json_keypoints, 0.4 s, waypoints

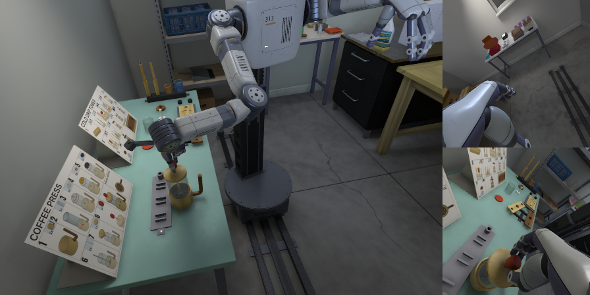R 340 -561 196, 0 0 -100, -96 27 0, 24, tips 15 28 124, 23 67 125, 5 65 125, -10 43 56, -22 41 51. L 611 -14 544, 0 0 -100, -100 0 0, 96, tips 15 12 123, 21 -106 124, 4 -106 125, -13 -107 122, -28 -104 102. Base. Camera 1015 -647 776, -72 29 -63, 43 90 -8
{"right": {"points": [339.7, -561.2, 316.2, 360.6, -566.8, 196.2, 318.6, -555.2, 196.3], "thumb": [15.2, 27.7, 124.2], "index": [23.4, 67.1, 124.8], "middle": [5.1, 65.3, 124.9], "ring": [-9.8, 42.9, 56.1], "little": [-21.7, 41.4, 51.2]}, "left": {"points": [610.7, -13.6, 663.7, 552.6, -13.6, 543.8, 668.6, -13.6, 543.7], "thumb": [15.1, 12.0, 123.1], "index": [21.1, -105.7, 124.2], "middle": [4.0, -106.2, 125.3], "ring": [-12.5, -106.9, 121.6], "little": [-28.1, -104.4, 102.2]}, "base": [0.0, 0.0, 0.000]}

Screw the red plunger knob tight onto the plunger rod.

{"right": {"points": [336.9, -561.1, 321.6, 361.5, -548.3, 201.7, 313.5, -574.6, 201.5], "thumb": [15.2, 21.7, 124.2], "index": [23.2, 71.6, 124.7], "middle": [6.1, 71.0, 124.8], "ring": [-9.8, 39.3, 61.0], "little": [-20.8, 38.0, 55.9]}, "left": {"points": [610.1, -12.5, 664.2, 552.1, -12.6, 544.2, 668.1, -12.6, 544.2]}, "base": [-0.2, 0.0, 0.000]}
